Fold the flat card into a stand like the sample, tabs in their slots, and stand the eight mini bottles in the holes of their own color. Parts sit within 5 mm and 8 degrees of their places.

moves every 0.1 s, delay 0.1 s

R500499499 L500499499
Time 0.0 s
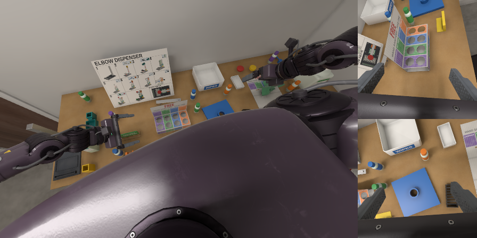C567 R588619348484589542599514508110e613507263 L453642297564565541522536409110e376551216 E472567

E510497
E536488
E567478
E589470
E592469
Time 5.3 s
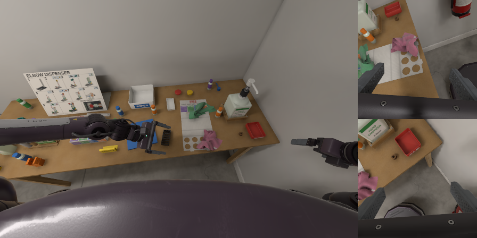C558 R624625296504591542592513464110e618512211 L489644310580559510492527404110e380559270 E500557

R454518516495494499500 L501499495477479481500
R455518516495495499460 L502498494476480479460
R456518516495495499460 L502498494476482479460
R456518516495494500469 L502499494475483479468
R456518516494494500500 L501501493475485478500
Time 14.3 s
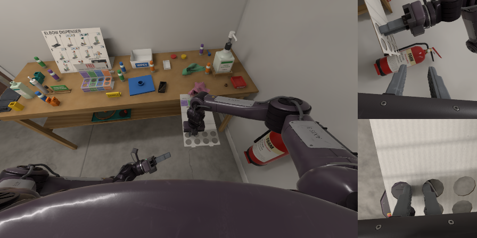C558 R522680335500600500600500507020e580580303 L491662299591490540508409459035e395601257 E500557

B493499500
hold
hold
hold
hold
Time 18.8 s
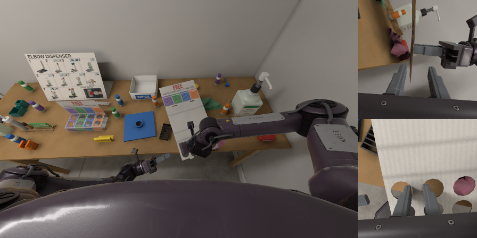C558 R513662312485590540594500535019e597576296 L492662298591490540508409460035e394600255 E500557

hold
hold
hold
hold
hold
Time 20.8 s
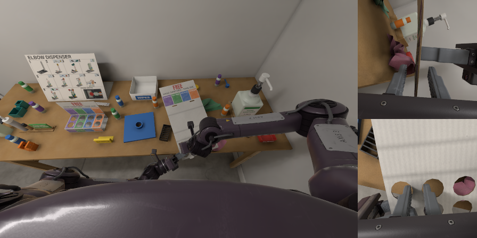C558 R513662313485590540594500535019e596576296 L515665306584490554515409460035e410612256 E500557

L500500499
hold
hold
L500499499
hold
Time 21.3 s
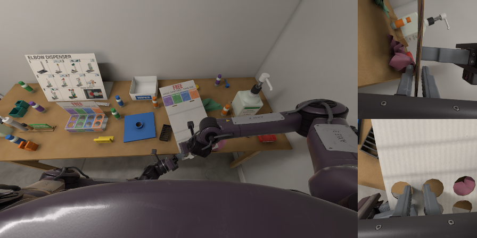C558 R513662313485590540594500535019e596576296 L515665306584490554515409460002e410613256 E500557

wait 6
L500498498
hold
hold
hold
R500500500500500500523
hold
hold
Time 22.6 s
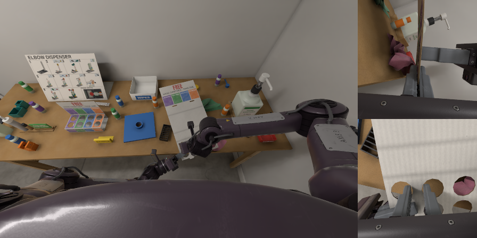C558 R513662313485590540594500535019e596576296 L515665305584491554515409461001e410612257 E500557

hold
hold
R500500499
L500500499
hold
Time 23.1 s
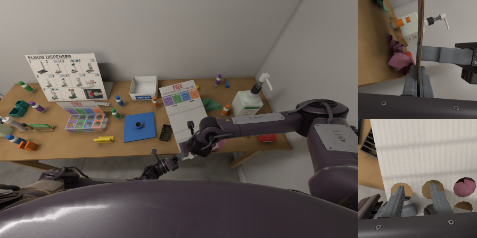C558 R513662313485590540594500535042e596576296 L515665305584490554515409460001e410612256 E500557

R501495498
R502488496
R505479500
R508471508499499501500
R509468519497496503500
R509468530493493506500 L499500499
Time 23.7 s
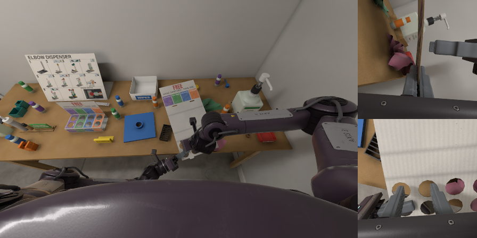C558 R515654314484591539594501535042e600572296 L515665305584490554515409460001e410612256 E500557

R508468537491489510500 L497500497502501501500
R505468539491486514500 L492501495505502501500
R503467538491484517500 L487501493508504501500
R502465535492483519500 L483502492510505502500
R503462530493482520500 L481502491511506502500
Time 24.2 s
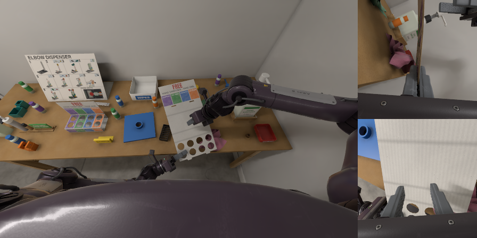C558 R519634336455588516578530555042e613560287 L510666303586488549515413452001e407611256 E500557

R504460523494481519500 L478503489512507502500
R507457517496480518500 L477504488513507502500
R509455512497479518500e490484513 L476504487514507502500
R512452507498478517500 L475504487515507502500
R515451501499478515500 L474504487515508502500
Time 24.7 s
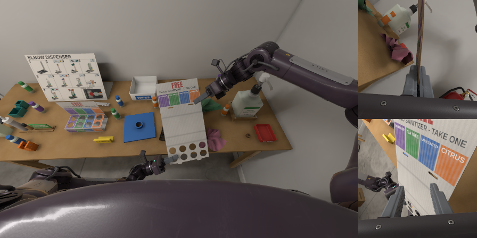C558 R523611347427567486538557573042e610552291 L498668297592482533511429431001e405609256 E500557

R515454499499479514500 L476504487514508502500
R514459500500480512500e465455522 L478504488513506502500
R512469505501485508500 L483503491510505502500
R508482511501492504500 L490502495506503501500
R503494510500496501500 L496500497503501500500
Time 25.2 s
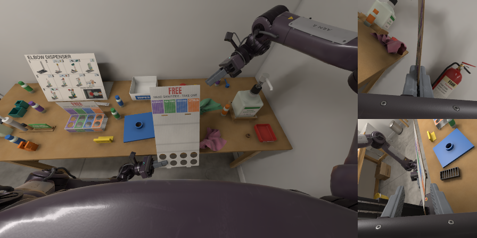C558 R531591349424551461500561580042e598535298 L487670291596480518505446416001e404609255 E500557

R501499504500498500500
L501499499
L501499499
hold
hold
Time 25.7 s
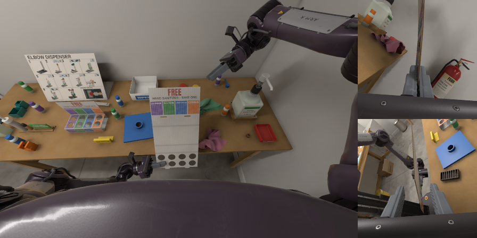C558 R532589353424551459497560580042e591532301 L486670291596480517504448415001e404609254 E500557

hold
R499500497
hold
hold
hold
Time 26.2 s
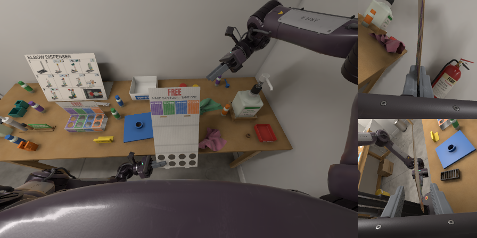C558 R532589352424551458497560580042e591532301 L486670291596480517504448415001e404609255 E500557

R490505490
R480511483501499501500
R476514481
R474515482501500500500e513523497
R475515484
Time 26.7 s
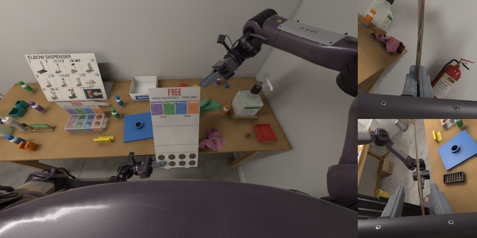C558 R523595346425551458496560580042e597539300 L486670291596480517504448415001e404609255 E500557

R479513487
R487508493
hold
hold
R501499498500500500460
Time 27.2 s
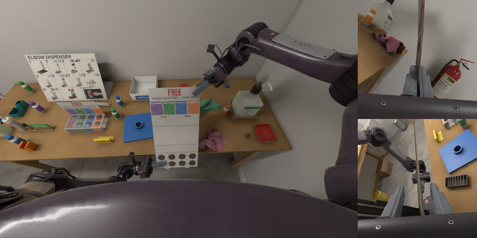C558 R516600342425551459496559580042e600546299 L486671291596480517504448415001e404609254 E500557

R501499498500500500460
R501499498500500500460
R500499499500501500463
hold
hold
hold
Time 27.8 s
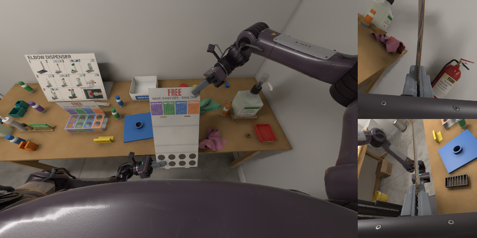C558 R516599342424551459497559580002e600547299 L486671291596480517504448415001e404609254 E500557

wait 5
R501499498
hold
hold
hold
R500499499501499500500 L500498497496500500500
L500496494491500500500
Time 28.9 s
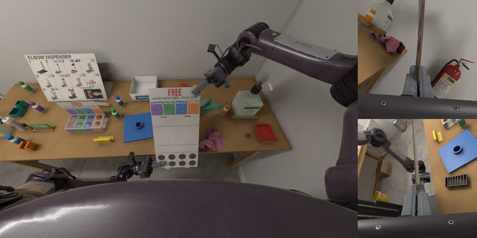C558 R516599342424551459496559580001e600547299 L486670291596480517504447415001e404609255 E500557

R500500499501500500500 L500494491486500500500
R500501500502500500500 L500491488482501499500
R500501500 L500488487478501499500e483483504
R500501501502500500500 L500486487475500499500e481480504
R500502501503500500500 L500484488474500499500
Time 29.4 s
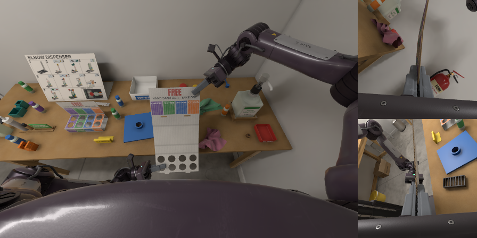C558 R516600343424552460496557582001e600547299 L486666286596485523503422438001e397603255 E500557

R500502501503499500500 L500483489473500499500
R500502500502499500500 L500482491473500499500
R500502500503500500500 L500482493473500499500
R501502500503500500500 L501481495474501499500
R501502501 L501480496474500498500
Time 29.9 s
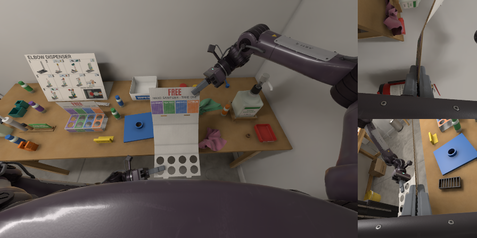C558 R516601344424553463496553585001e601547298 L486655281596498528501401489001e384587254 E500557

R500502501502500500500 L501479498473500498500
R499502501503500500500 L500479501473500499500
R500502501503499500500 L500480503474500499500
R500502500503499500500 L500481504474500499500
R500502500503500500500 L500480505473500499500
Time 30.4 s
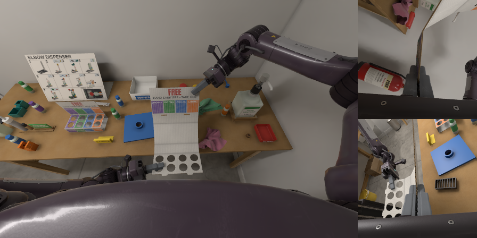C558 R516603346424554465495549587001e601547298 L486644282596509526498408540001e377573249 E500557

R501501500503500500500 L500480507473500499500
R501501501 L500482509474500499500
R501502501502500500500 L500483511474500499500
R500503501503500500500 L500483513473500499500
R500502501503499500500 L500484514473500499500
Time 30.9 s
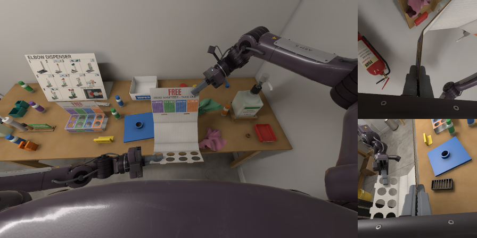C558 R516604347423556468496545589001e602548298 L486634288596519519496440580001e374564245 E500557

R500501501503499499500 L500485515473500499500
R501501501 L500487516473500499500e501495509
R501502500502500500500 L500489517473500499500
R501502500503500500500 L500490518473500500500
R500501501503499500500 L500491518473500499500
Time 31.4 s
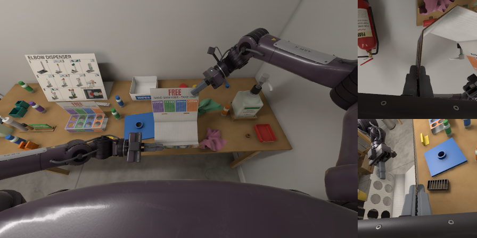C558 R516606348423557470496542591001e602548298 L486629296597523509495482598001e374562248 E500557

R500501501503499500500 L500492518473500499500
R500502501 L500494519473500499500
R501502501502500500500 L500495520473501499500
R501502501503500500500 L500497520473501499500
R500502500503499500500 L500499519473500499500
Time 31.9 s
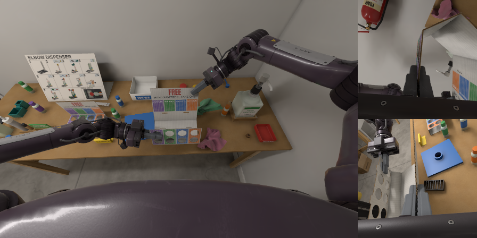C558 R516607350423558473496537593001e602549297 L485625309598521496496537593001e377565257 E500557

R500501500503499500500 L501500519473500500500
R500501500 L500501519473500500500e512509524
R500502500502500500500 L500503518474501499500
R500502501503500500500 L500505517474501499500
R500501501503499500500 L501506516473500500500
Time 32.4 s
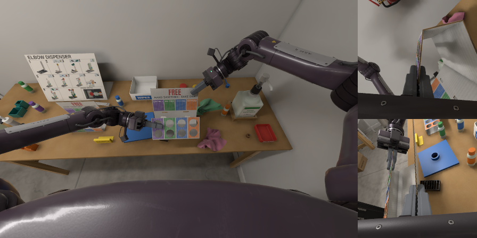C558 R515608351423559475496534594001e602549297 L485626319598515487497575567001e381569266 E500557

R500501500503499500500 L500506516473500500500
R500502500 L500508515473500500500
R500502500502500500500 L500508514473500499500
R500502500503499500500 L500508511476500499500
R500501500 L500507509480500500500
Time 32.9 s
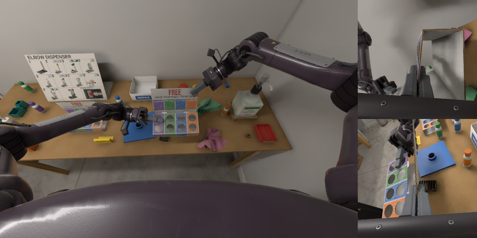C558 R515609352423560477495530595001e603550297 L484631328598505482499598521001e389578273 E500557

R500500499502500500500 L500506506484501500500
R500500499 L500504503489501500500
L501501500
L501500499498500500500
hold
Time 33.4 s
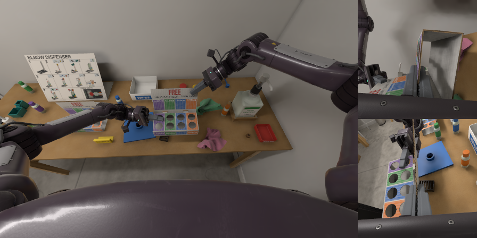C558 R515610352423560479495528596001e603550297 L484633330598500482500600500001e393582276 E500557

hold
R501499491506499500500
R501497485511499501500
R502496483512500501500 L501498497500501501500
R501496485511500501500 L501498498
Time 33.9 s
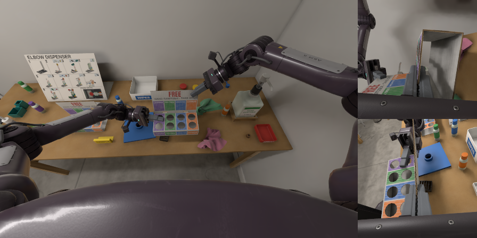C558 R515609348423562486495515599001e610551291 L484633330598500481500600500001e393582276 E500557

R500499487509499500500
R500499489508499500500
R500500489508499500500
R500500489507499500500
R501500491505499500500
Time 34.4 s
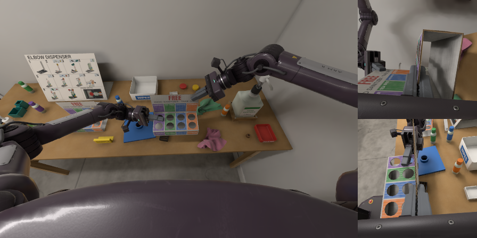C558 R516608342422563496495500600001e617552283 L484633330598500481500600500001e394582277 E500557

R500500494503499500500
hold
R499500498
hold
hold
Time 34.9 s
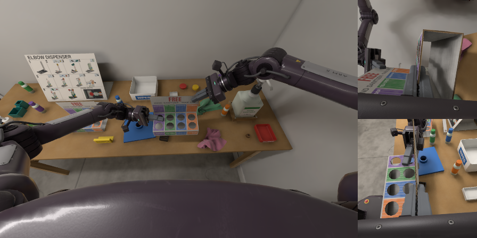C558 R516608341422563498495498600001e618552282 L484633330598501481499600500001e394582277 E500557

L501499499500499499520
hold
R500500498501499500500 L500498499499500500500
hold
R500499499
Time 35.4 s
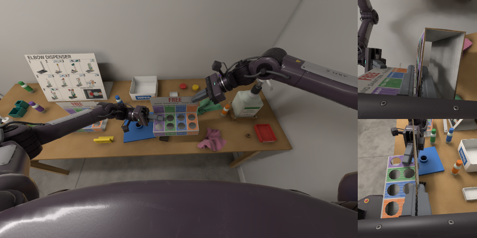C558 R516609341422563498495497600001e618552282 L484633331598500481500600501017e393582277 E500557

hold
L498500498
R500499499 L487500494
L474500490500500500528
L462499487502499500500
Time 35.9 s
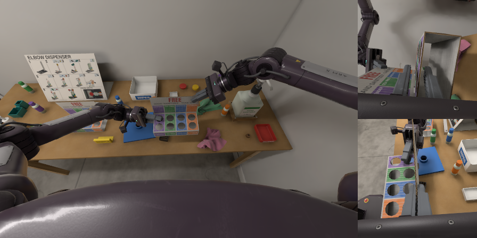C558 R516609341422563498494497600001e618552282 L478633328598500481500600500021e391581274 E500557

L456499486506499502500
L463501494516498505500
R500500501 L475503504527497509500
R501506510 L482503508532498511500e489474495
R501512519 L483503510532499512500
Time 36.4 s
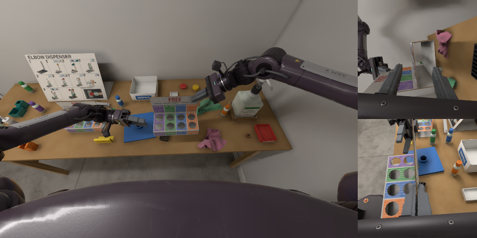C558 R516609342422563498494497600001e618552283 L462634327598515487489595530049e384572269 E500557

R500517527499500500500 L482503511531500513500
R499520531 L482503510531502514500
R499520533 L482502509531504515500
R500520533 L482502509530505516500
R500520533500501500500 L481502509529506516500
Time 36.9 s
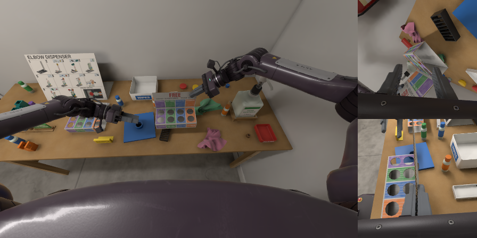C558 R515619359422563497494498600001e608555293 L451636333590544502471556577049e379560264 E500557

R500520533 L481502509528508517500
R500520533499500500500 L482502510527510518500
R500522532 L482502510527511519500
R500526527500501499500 L480502510525512520500e500489497
R501530519 L480501510524513521500
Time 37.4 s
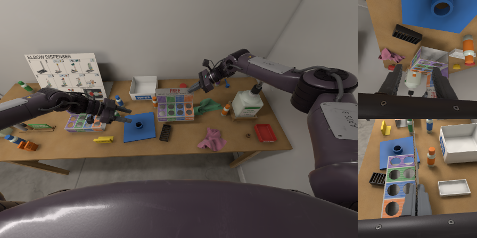C558 R514632377422563495494500600001e588559304 L441638338572567517477499597049e376554258 E500557

R502527510 L481500509523514522500
R502522502 L481500508521515523500
R502516498 L481500509519516523500
R501510497 L481500510518517524500
R501505498 L480500510516517525500
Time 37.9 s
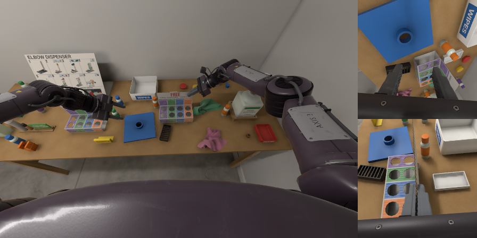C558 R514645381423563496495500600001e574567307 L428639345543584532520456588049e375550256 E500557

L480500510515517525500
L480500509513518526500
L479501509511518527500
L479502509509518527500
L480503509508519527500
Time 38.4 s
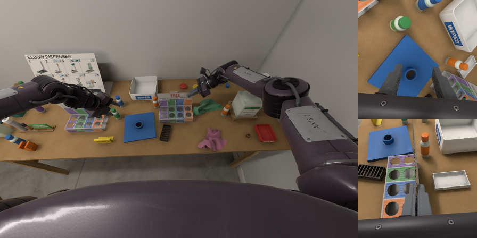C558 R514645382422563496495500600001e573568307 L417640350515590542564459565049e376548258 E500557

L479507509506519528500
L478512509504517528500
L482512508503514524500e507505517
L486511505501511518500e505507514
L493506502500506510500
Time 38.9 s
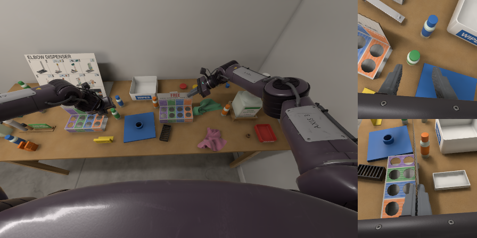C558 R514645381422563496495500600001e573568307 L406645355486586549593494537049e378548264 E500557

R501499497
L500499498
hold
hold
hold
L502499499
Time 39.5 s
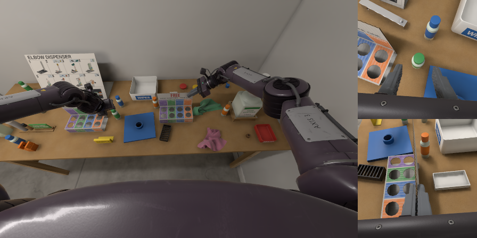C558 R514645381422563496495500600001e574568307 L404646356483585549594500534049e379549266 E500557

R502500497
hold
hold
hold
L500507504
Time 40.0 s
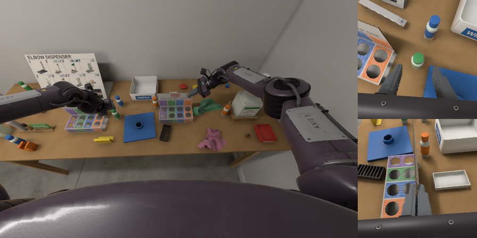C558 R514646381422563496495500600001e574568307 L404646356483585549594499534049e379549266 E500557

L498516510
L497521513
L497522514
L497521512
L498518510
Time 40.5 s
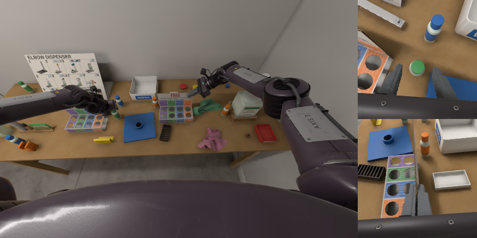C558 R515646381422563496495500600001e574568307 L403657362483585549594500534049e383552272 E500557

L499510505
hold
hold
L501498499501500501470
hold
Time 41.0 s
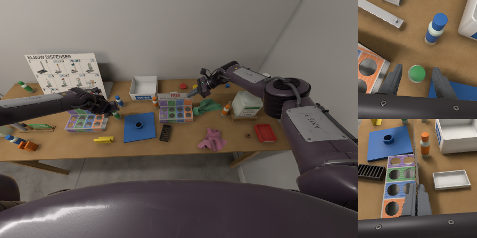C558 R515646381422563496495500600001e574568307 L402661364483585549594500534049e385555276 E500557

L501499499500500500500
hold
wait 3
L501498499500500500496
hold
hold
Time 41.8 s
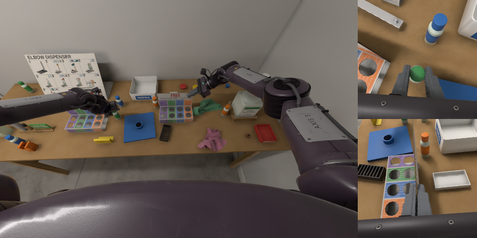C558 R515646381422563496495500600001e574568307 L402661364483585549594500534023e385555276 E500557

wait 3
R501499497501500500529
hold
R501499498500500499500
hold
hold
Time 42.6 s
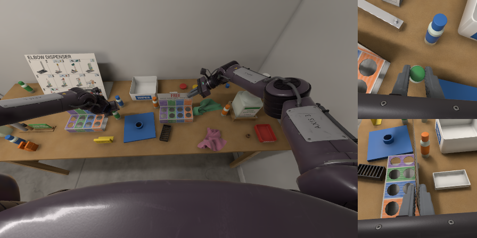C558 R515646381423563496495500600014e574568307 L402661364483585549594500534023e385555276 E500557

hold
hold
hold
R507494497 L501492499
R517486498 L502479499
R527479498500502500520 L509467499500502500500e498486498
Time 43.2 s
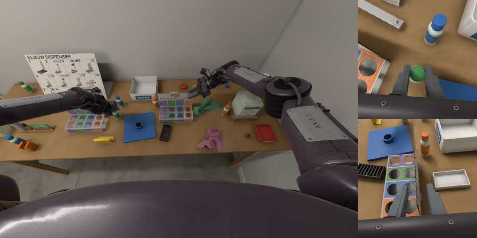C558 R517644381423564496495500600030e577566307 L402658364483585549594500534023e384553274 E500557

R532477496499505500500 L521460500500504500500
R529482496498510500500 L530458502500506501500
R520492495498515499500 L534460503500507501500
R513499495497517498500 L537465503500507500500
R512500496497518498500 L542470504500508500500
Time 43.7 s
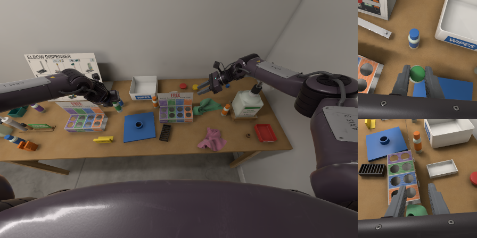C558 R530636381424565509513502599049e597562299 L415637366487585551597500524023e384545275 E500557

R512499496497518499500 L546478504500509500500
R513499495497518499500 L549487504500509500500e520491524
R513500495498517498500 L551493504500509500500
R513500495498517498500 L552497504500509500500
R513500495497518498500 L552500504500509500500
